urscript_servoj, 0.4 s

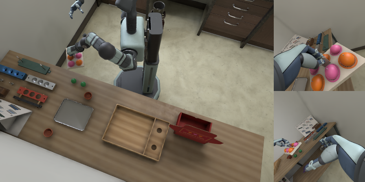R joints 115 78 62 93 14 -56 -11, 485 -270 191, -30 94 -17, 95 27 -18, 81, tips 13 -10 103, 18 89 104, 3 90 105, -11 90 102. L joints 162 21 45 129 46 2 20, 467 106 198, 17 -16 -97, -98 -16 -14, 0, tips 13 -34 104, 20 -44 106, 5 -43 105, -8 -37 47. Torso joints 611. Base. Camera 46 899 1354, -2 -40 -92, -100 1 2
servoj([2.0035, 1.3683, 1.0739, 1.6159, 0.2461, -0.9754, -0.1893]) # right
rq_move(0) # right
set_thumb([0.013, -0.010, 0.103]) # right
set_index([0.018, 0.089, 0.104]) # right
set_middle([0.003, 0.090, 0.105]) # right
set_ring([-0.011, 0.090, 0.102]) # right
servoj([2.8259, 0.3713, 0.7782, 2.2515, 0.8091, 0.0294, 0.3569]) # left
rq_move(255) # left
set_thumb([0.013, -0.034, 0.104]) # left
set_index([0.020, -0.044, 0.106]) # left
set_middle([0.005, -0.043, 0.105]) # left
set_ring([-0.008, -0.037, 0.047]) # left
set_torso([0.611])
set_base([0.000, 0.000, 0.0000])

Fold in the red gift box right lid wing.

servoj([2.8292, 0.3773, 0.7745, 2.2541, 0.8083, 0.0295, 0.3519]) # left
set_thumb([0.015, -0.064, 0.086]) # left
set_index([0.015, -0.026, 0.096]) # left
set_middle([0.004, -0.029, 0.096]) # left
set_base([0.000, 0.000, -0.0004])
